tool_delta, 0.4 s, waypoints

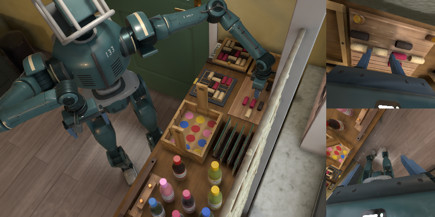R -375 869 526, 0 100 0, -91 0 -42, 110. L 302 1172 849, 0 100 2, -49 2 -87, 51. Base. Camera 1221, -11 82 55, 99 13 0

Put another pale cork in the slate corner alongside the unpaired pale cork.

R500500500 L500498515500500498500 B500500500
